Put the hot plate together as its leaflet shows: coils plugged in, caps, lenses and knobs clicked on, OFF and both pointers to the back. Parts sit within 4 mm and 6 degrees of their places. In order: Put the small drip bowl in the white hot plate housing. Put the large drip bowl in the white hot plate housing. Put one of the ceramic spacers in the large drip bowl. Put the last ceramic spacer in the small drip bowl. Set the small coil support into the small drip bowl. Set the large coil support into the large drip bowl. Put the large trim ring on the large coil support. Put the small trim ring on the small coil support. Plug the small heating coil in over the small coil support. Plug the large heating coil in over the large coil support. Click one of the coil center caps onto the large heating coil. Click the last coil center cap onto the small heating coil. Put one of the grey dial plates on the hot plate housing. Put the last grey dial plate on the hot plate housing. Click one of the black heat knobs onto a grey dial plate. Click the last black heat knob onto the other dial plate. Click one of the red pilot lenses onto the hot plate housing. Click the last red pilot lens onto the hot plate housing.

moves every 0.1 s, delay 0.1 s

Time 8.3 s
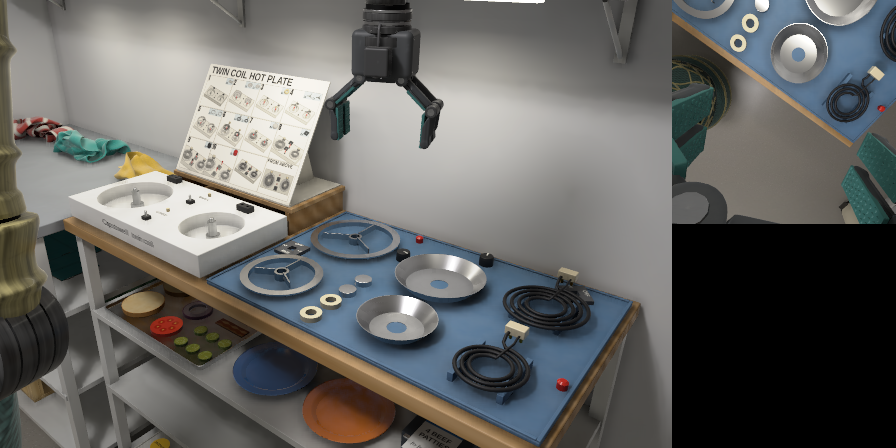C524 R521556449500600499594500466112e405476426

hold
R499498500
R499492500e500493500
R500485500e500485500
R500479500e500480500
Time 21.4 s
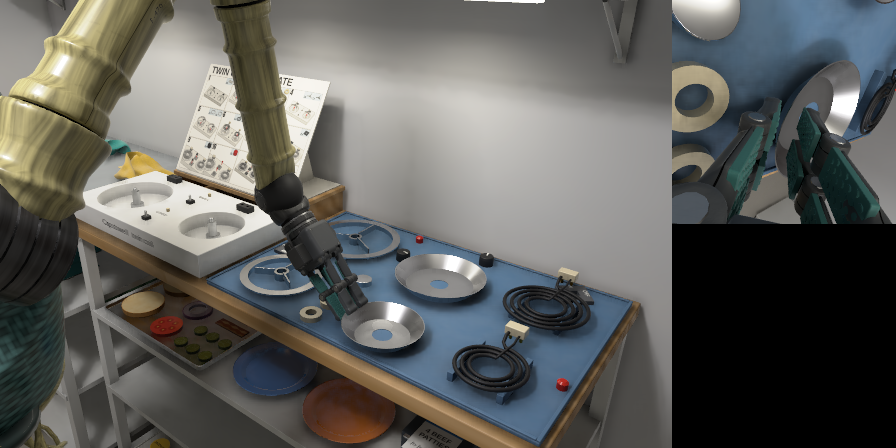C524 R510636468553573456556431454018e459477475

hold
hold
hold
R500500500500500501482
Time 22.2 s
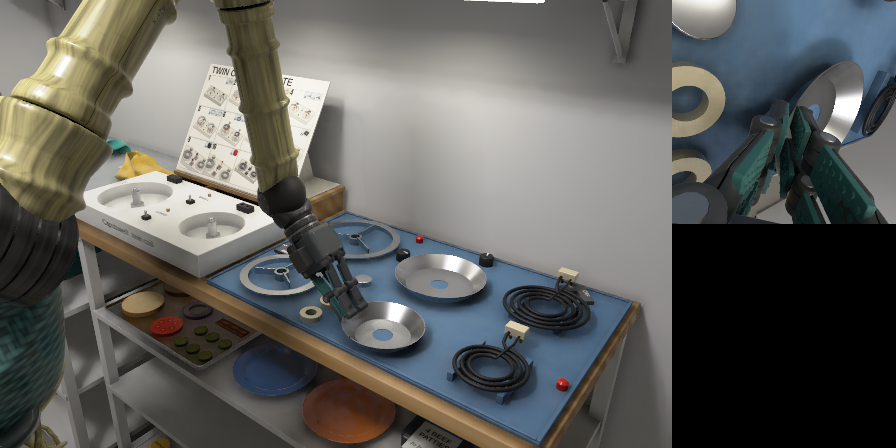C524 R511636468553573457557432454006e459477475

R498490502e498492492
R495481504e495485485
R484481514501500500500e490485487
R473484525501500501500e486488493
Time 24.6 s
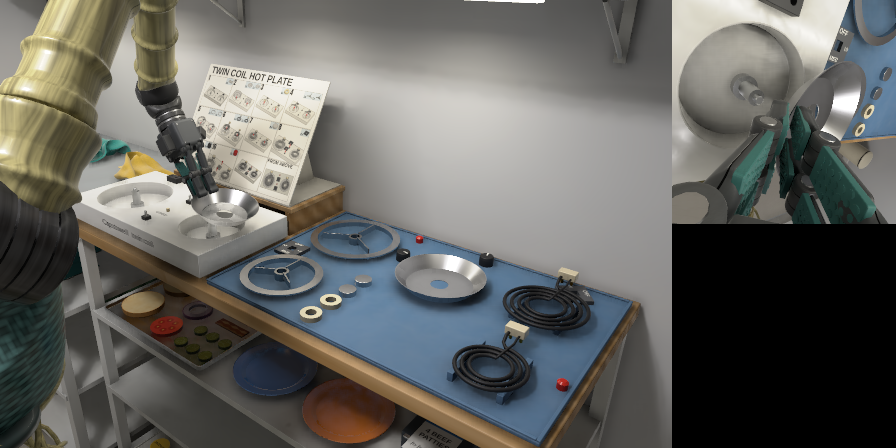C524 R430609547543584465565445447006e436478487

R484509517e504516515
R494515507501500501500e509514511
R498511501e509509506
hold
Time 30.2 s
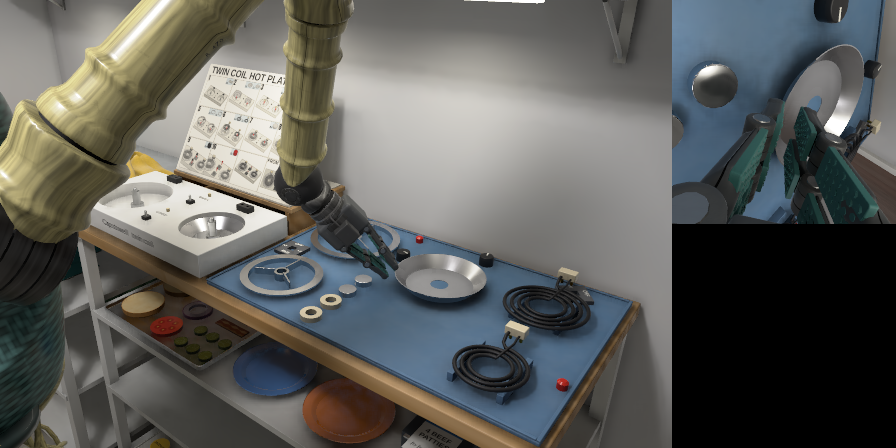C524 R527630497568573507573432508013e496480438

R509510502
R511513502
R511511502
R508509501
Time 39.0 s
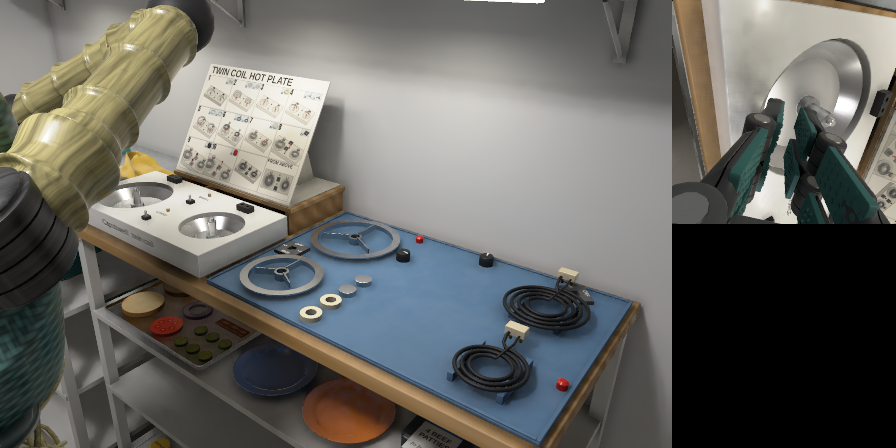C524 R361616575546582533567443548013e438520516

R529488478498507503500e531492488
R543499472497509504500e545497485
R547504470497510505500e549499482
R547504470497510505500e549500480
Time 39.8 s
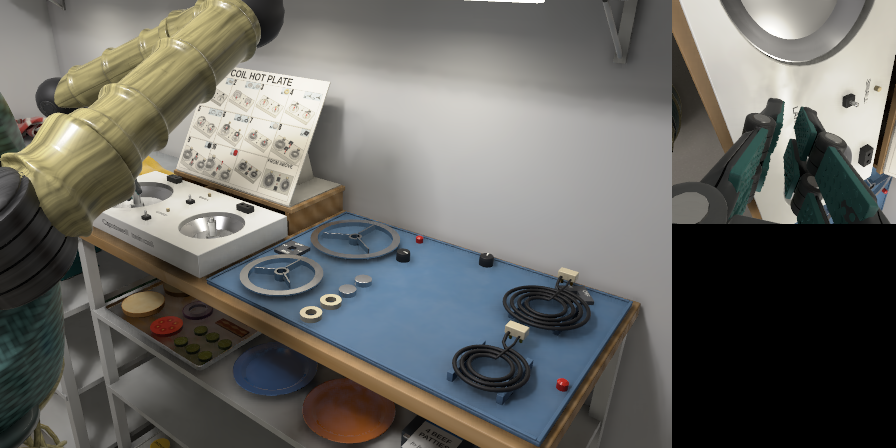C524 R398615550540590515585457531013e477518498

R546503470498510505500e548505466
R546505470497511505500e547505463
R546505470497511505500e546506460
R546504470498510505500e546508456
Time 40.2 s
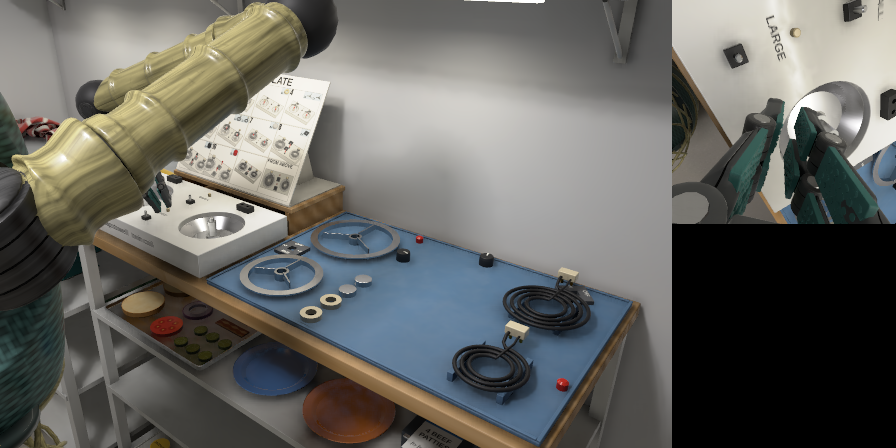C524 R415616538535593508591464520013e498520481

R546504470499510506500e543508452
R546504470499510506500e542509448
R546504470499510505500e539510446
R545504470499510505500e535511444
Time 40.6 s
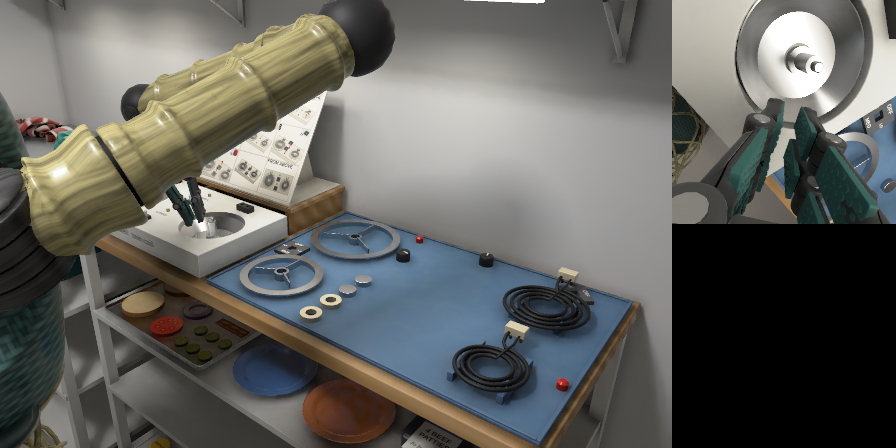C524 R436618525528596502596472507013e517524458

R545504470499510505500e533512441
R544503471499509505500e530513439
R544503471500509505500e526515436
R545504470500510505500e522516434
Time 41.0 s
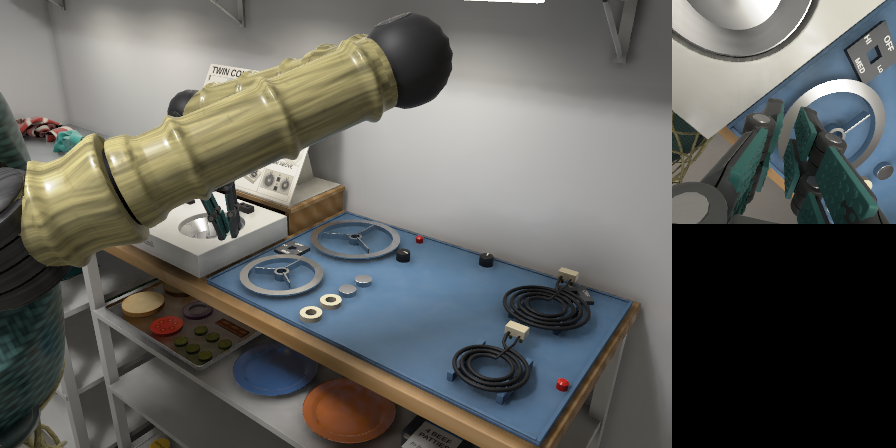C524 R456620512519598498598481493013e531531430

R545503471500510505500e518516434
R545503472501510505500e514518432
R545504471501510505500e509519433
R545503471501510505500e505519434
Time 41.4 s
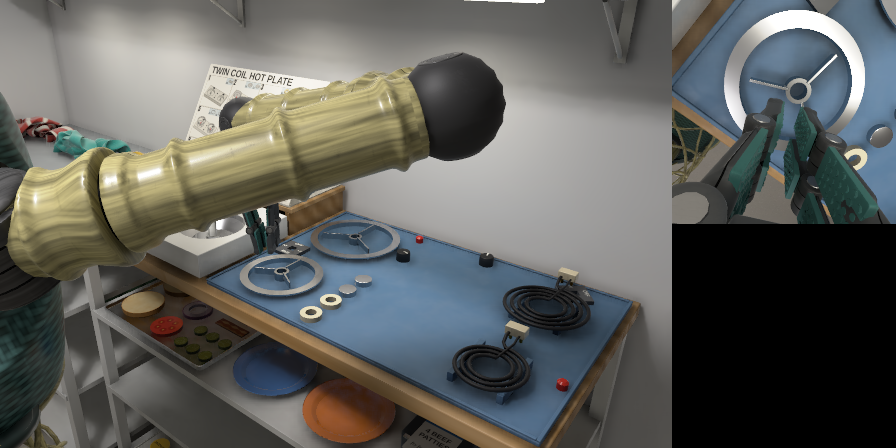C524 R476622498510599498597489477013e537539399

R545503471501509505500e501520436
R543505472501509504500e498520441
R540507474501509504500e495519449
R529511482501506503500e496517463
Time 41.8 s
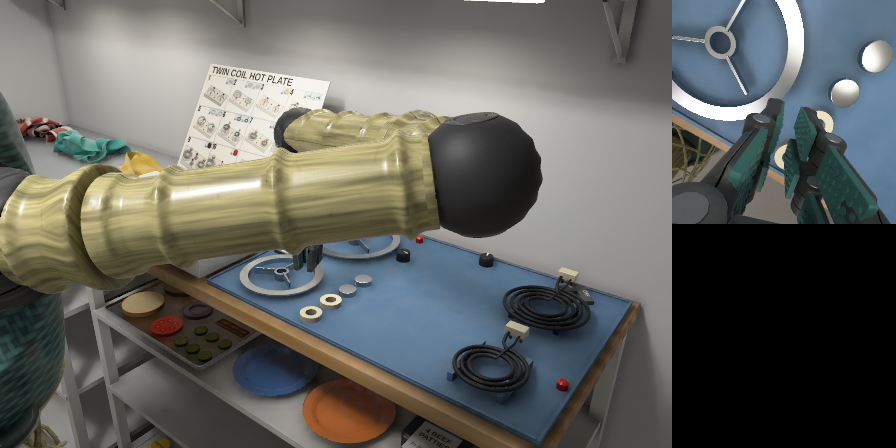C524 R496624485502600499593498463013e536548372

R515517491501503501500
R504516498
R500507501
hold
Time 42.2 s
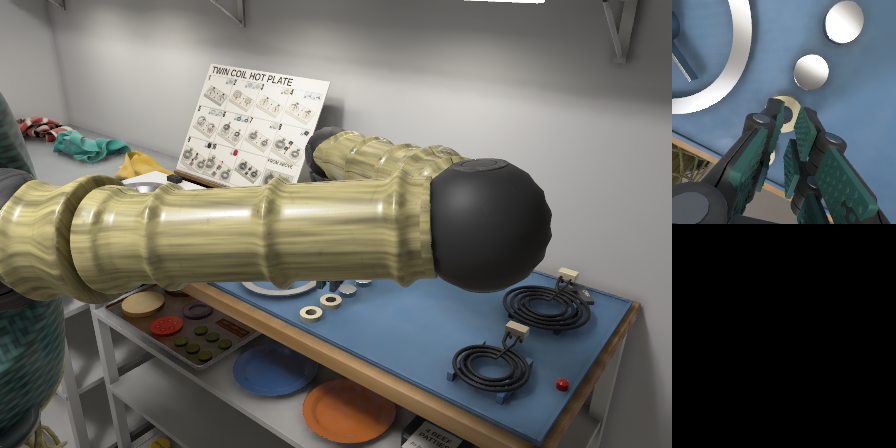C524 R502630482500600500591500459013e536551368

R499499500
hold
hold
hold
R499499501
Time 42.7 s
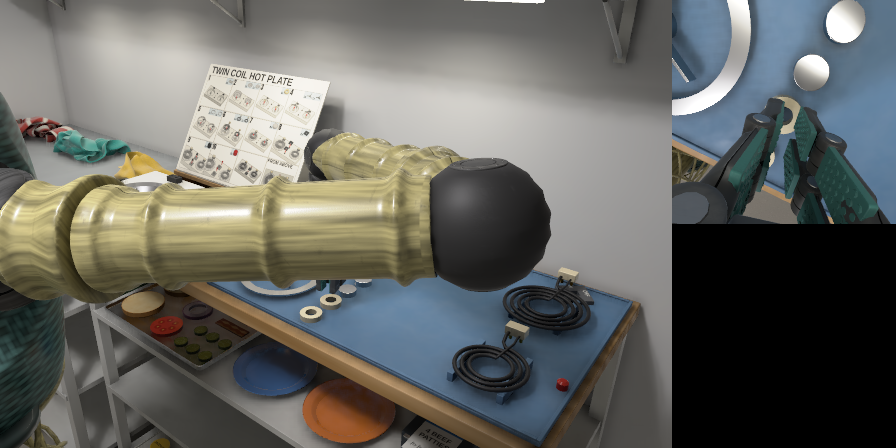C524 R502630482500600500591500459013e536551368

R499499502
hold
hold
hold
R499500500500500500540
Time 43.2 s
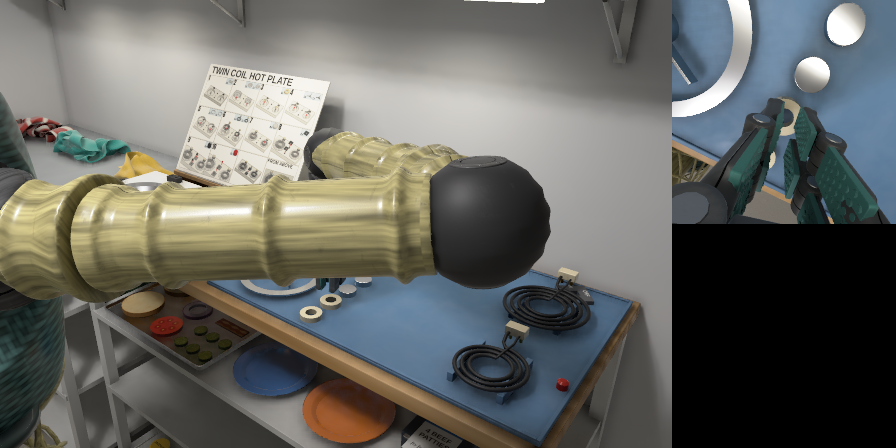C524 R502630482500600500591500459013e536551368

hold
hold
hold
hold
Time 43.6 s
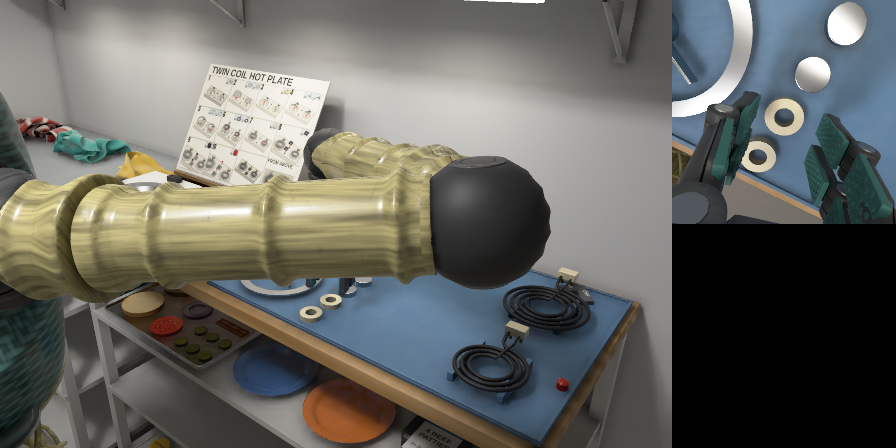C524 R502630482500600500591500459053e536551368

hold
R500501500
R500504500
R499507500
R499508500
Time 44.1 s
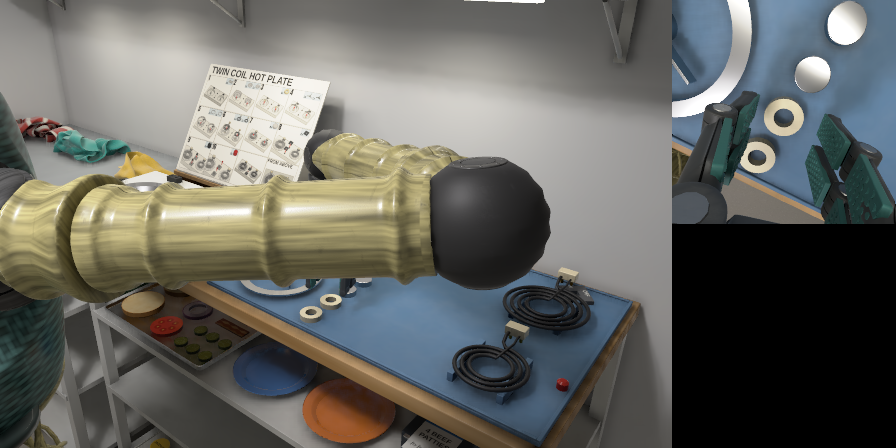C524 R502632482500600500591500459053e536552369

R499510500
R499514500499501500500
R500514500
R500511500
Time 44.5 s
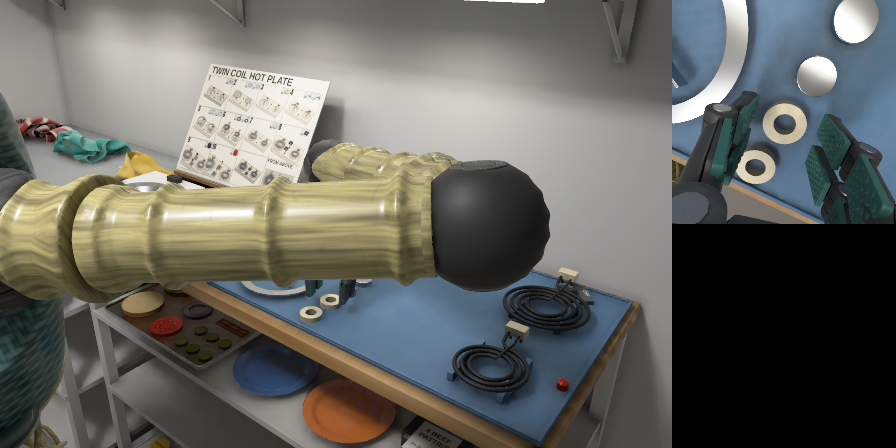C524 R502637482500600499591500459053e536553370

R500506500
hold
hold
R499500500500500500460
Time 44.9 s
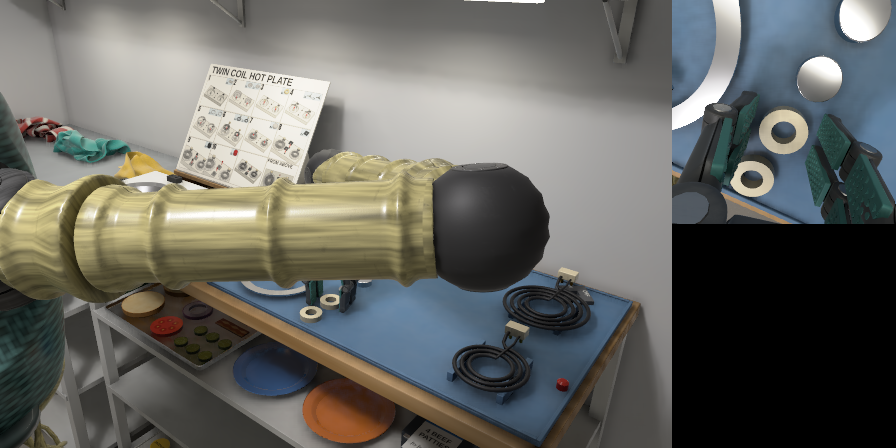C524 R502639482500600499591500459053e537553371

R499500500500500500460
R499500500500500500460
R500500500500500500490
R500498500500500500490
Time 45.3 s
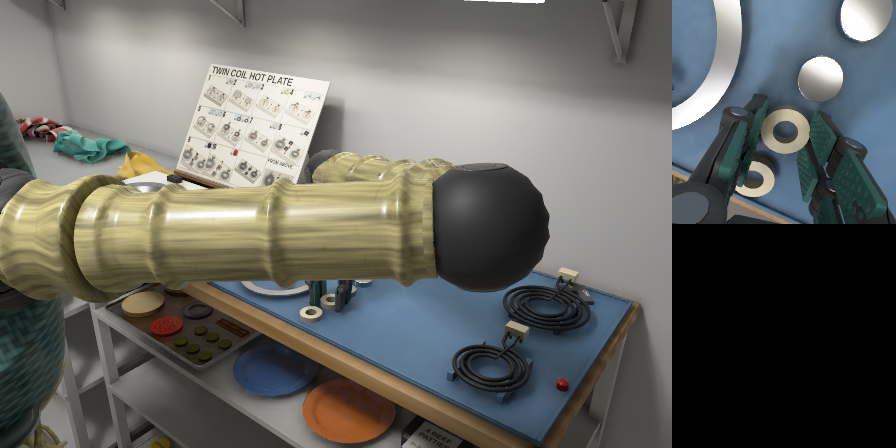C524 R502639482500600499591500459037e537553370

R499489500500500500490
R498477502e499496497
R492468508
R483465514
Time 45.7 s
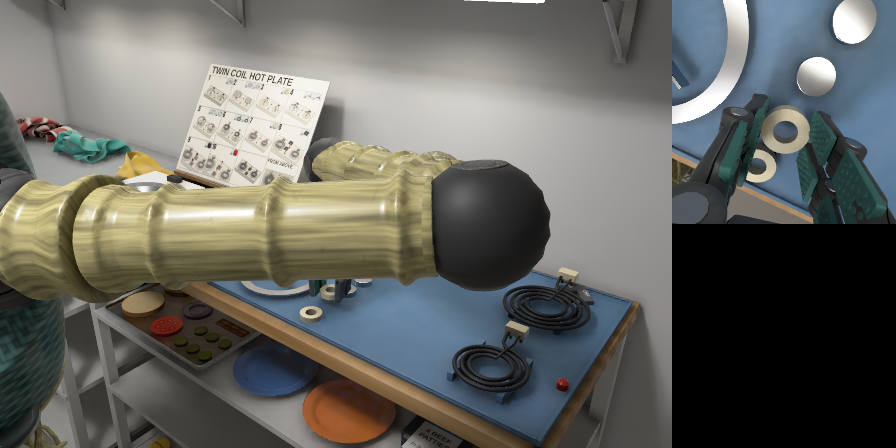C524 R501630483500600500591500459037e536551371

R472473524
R463485531e504482547
R460492535e503485554
R460494536e501487555
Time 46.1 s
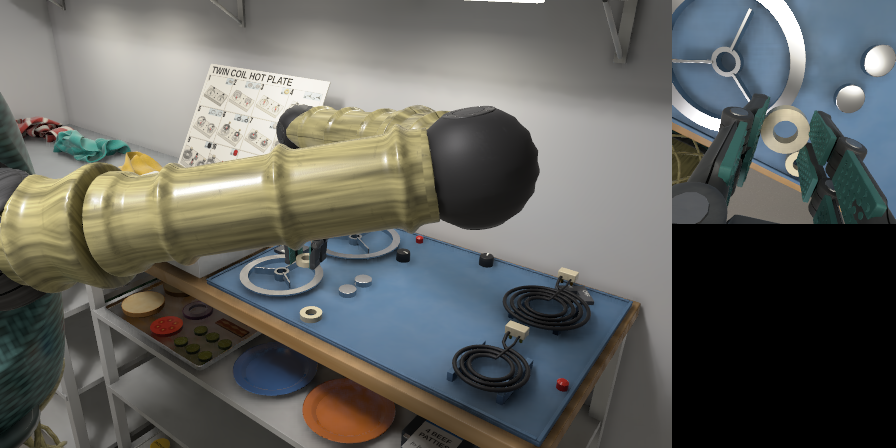C524 R486622496500600499591499459037e537542390

R460495535e497486556
R459494535e494486556
R459494535e491487556
R460494535e489489555
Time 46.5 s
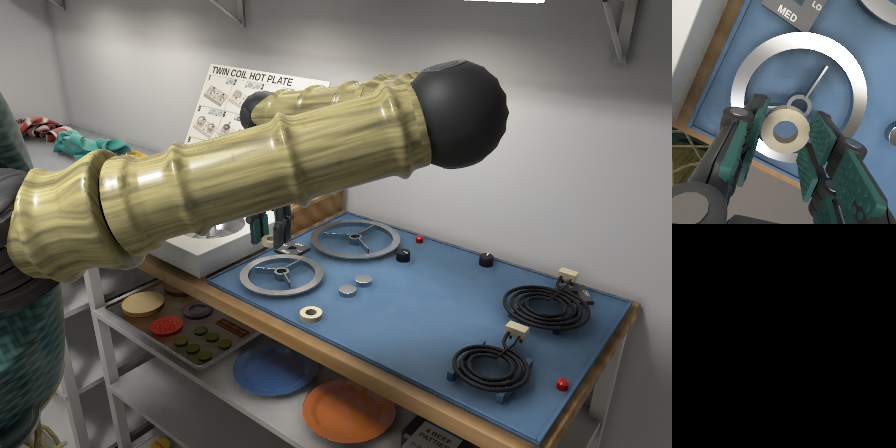C524 R468619511500600499591499459037e535536415

R460494536e487490554
R460495535e484491553
R460495535e482492551
R459495535e479493551
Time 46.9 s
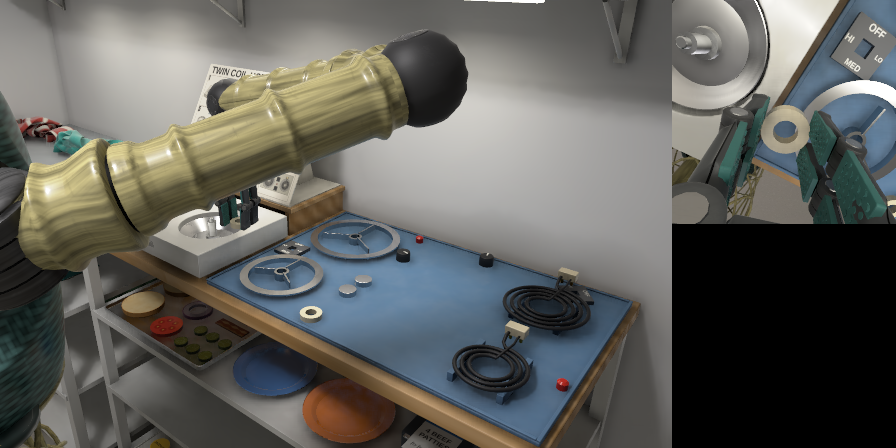C524 R450617527500600499591499459037e528531440

R460495535e477494549
R460494535e475495548
R460494535e474494545
R459494535e471496545
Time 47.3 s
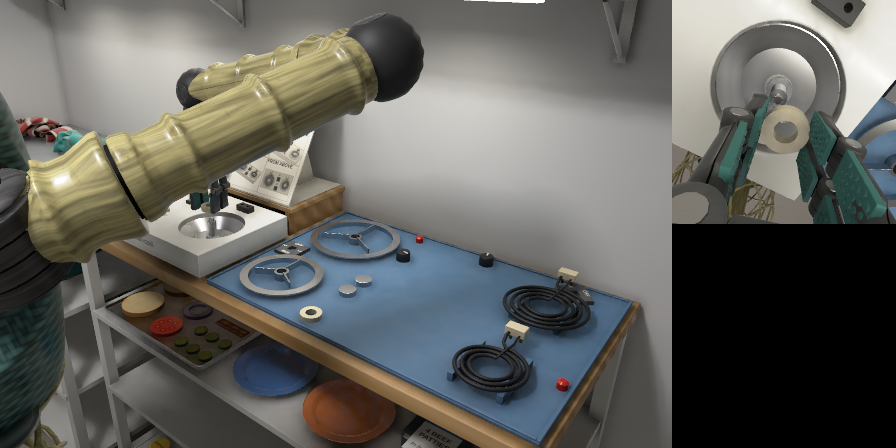C524 R433614543500600499591499459037e516528462

R460494535e470499543
R461495535e469498540
R460495535e467498539
R460494535e466499537
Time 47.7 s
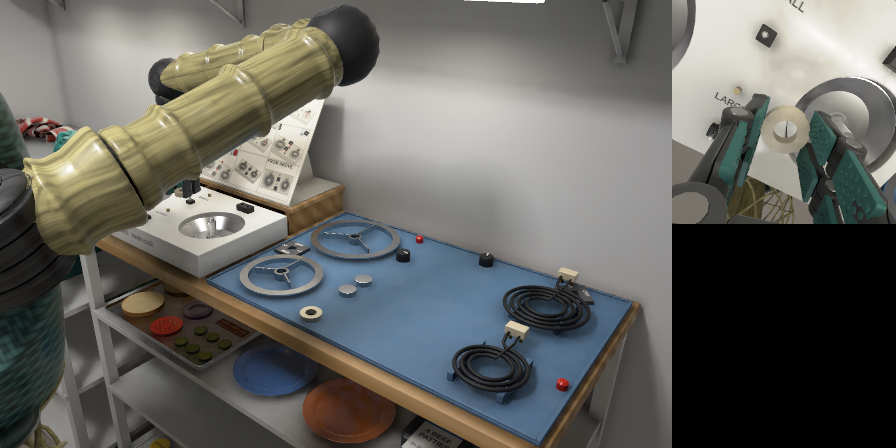C524 R415612558500600499591499459037e502527481

R460494535e465501536
R461495535e464502534
R461495535e462502532
R460495535e461503530
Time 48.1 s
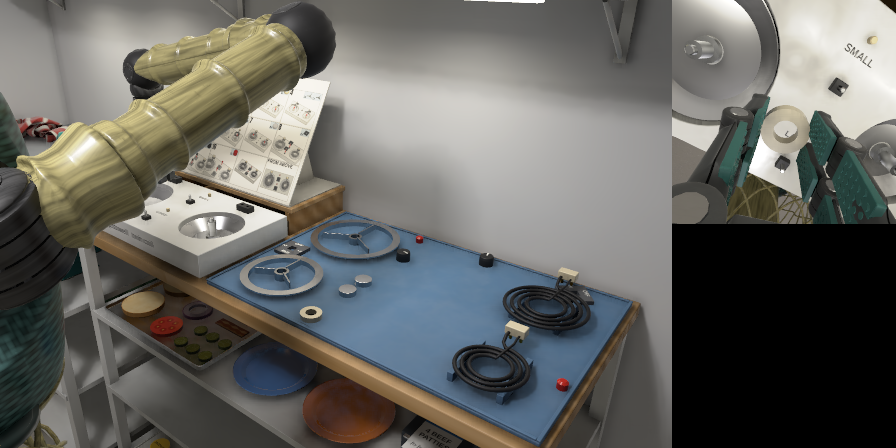C524 R397610574500600499591499459037e485528497

R462498534e461505529
R465504532e462508527
R474518523e473513520
R485529514e484517514
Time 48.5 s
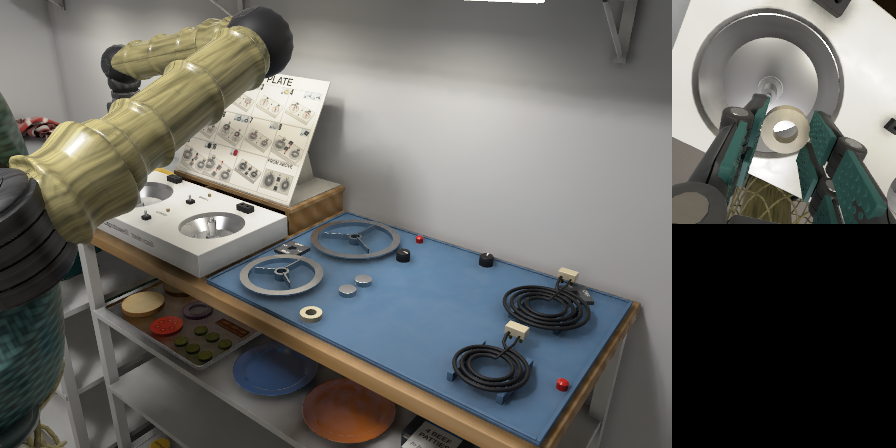C524 R382613587500600499591499459037e469532508

R495528506e494517509
R500522502
R501512500
R501504500
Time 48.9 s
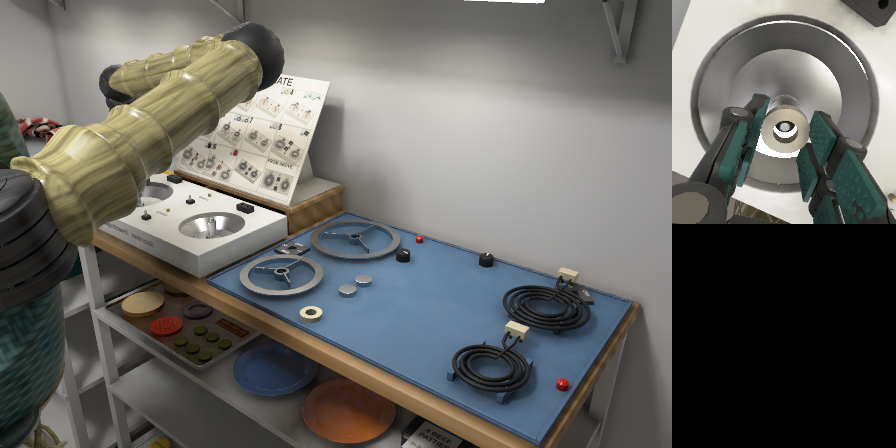C524 R380622589500600499591500459037e467537511

R501500500
hold
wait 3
R501500499
hold
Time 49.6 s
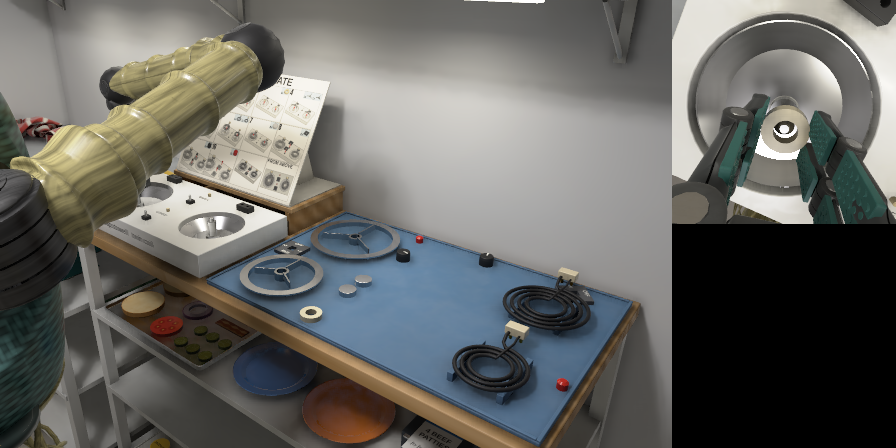C524 R380622589500600500591500459037e468537511

hold
hold
R499502500
R498505500
R498506500
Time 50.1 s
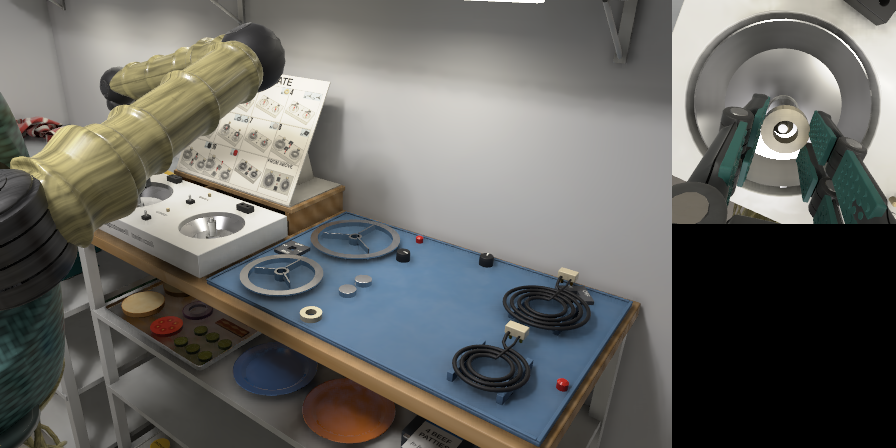C524 R380624589500600499591500459037e467537511

R499504500
R500502499
hold
hold
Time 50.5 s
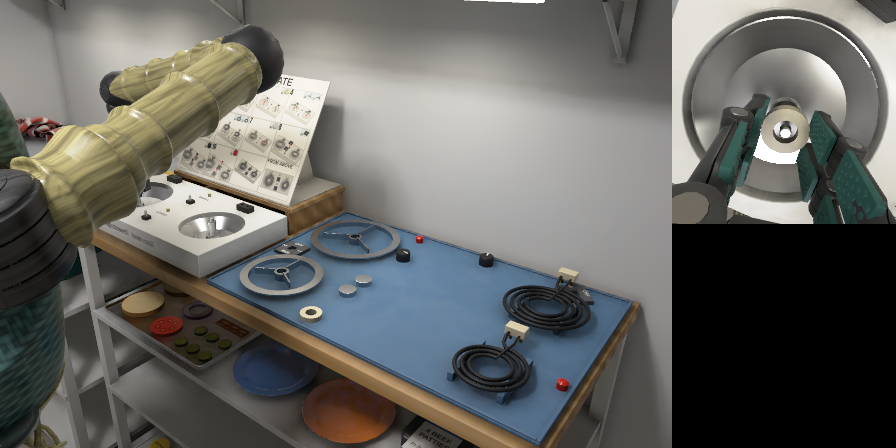C524 R380625589500600500591500459037e467538511

hold
R500505500
R500511500e501509502
R500513500
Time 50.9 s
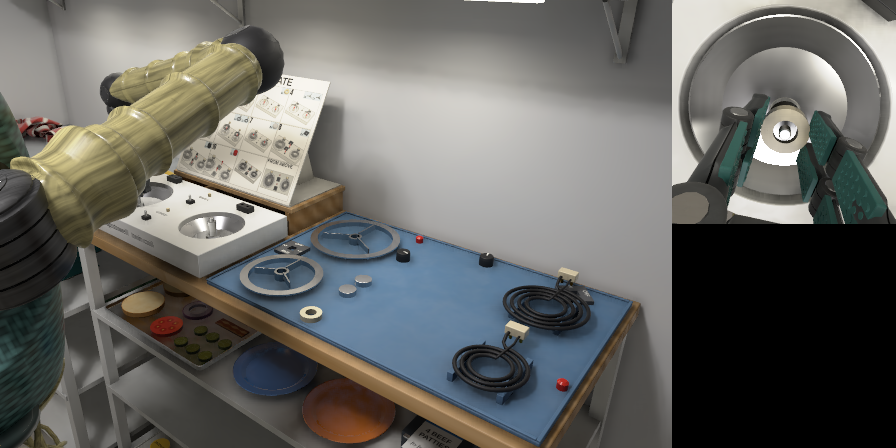C524 R380628589500600499591500459037e467540512

R500512500
R499509500
R499507500
hold
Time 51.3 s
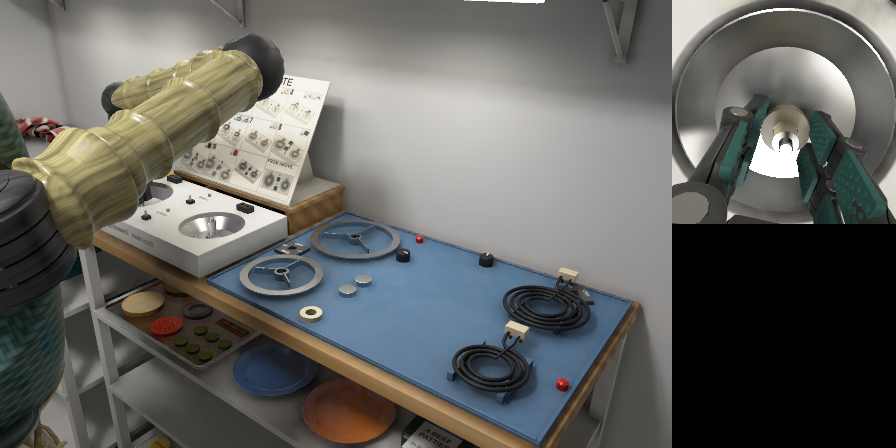C524 R380632589500600499591500459037e467542512

hold
R500500500
hold
R500500500500500500516
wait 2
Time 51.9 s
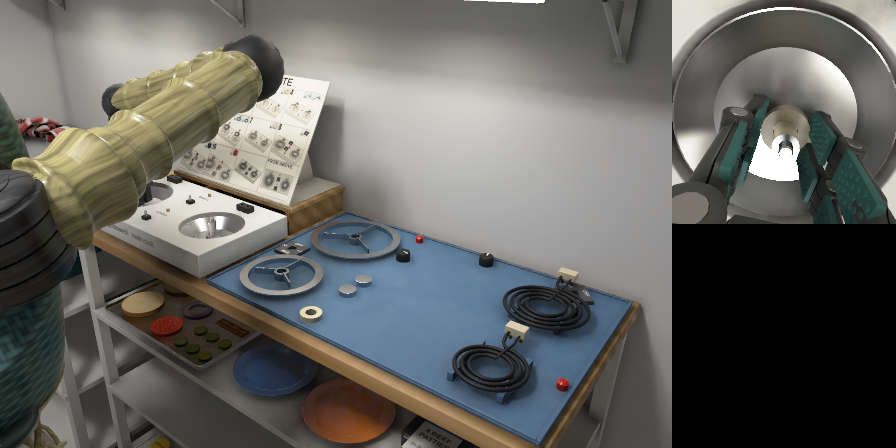C524 R380632589500600499591500459052e467542512

hold
R500498500
R500489499
R501478498e503490496
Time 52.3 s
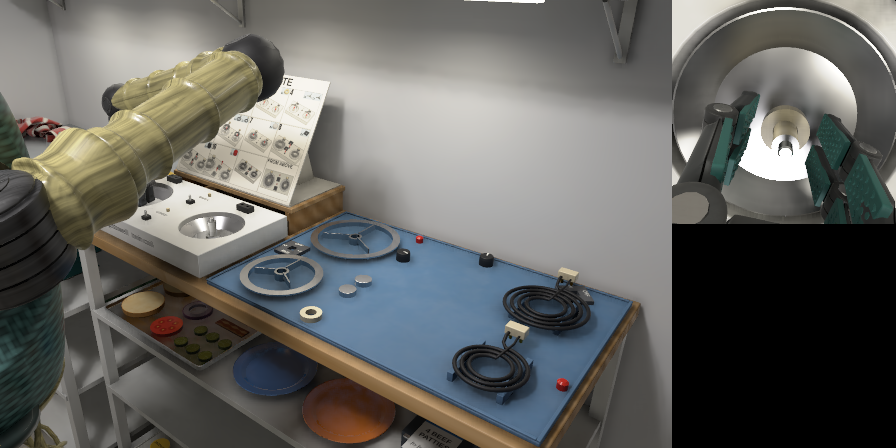C524 R380630589500600500591500459053e467540512

R507469492e511485490
R515468484e519481484
R525477474500502500500e529482478
R533490466e537487473
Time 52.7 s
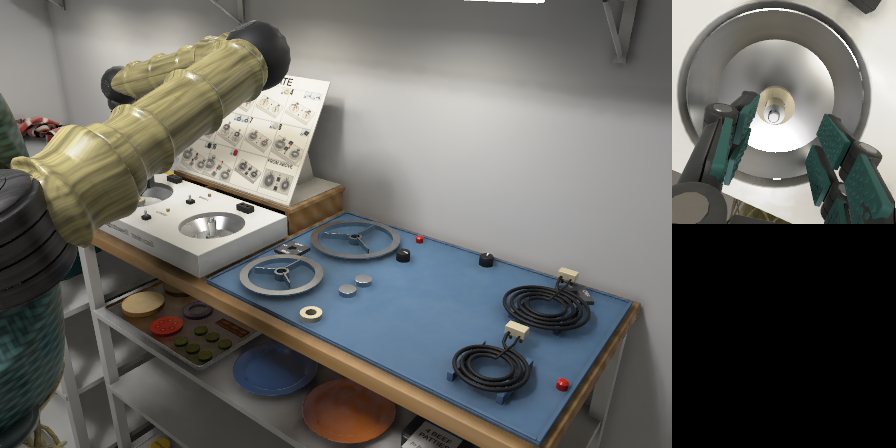C524 R386618582500600500591500458053e475533505

R536498463499502500500e539491470
R537501463499503500500e538493469
R537501462499503500500e538494467
R537501462499502500500e536495466
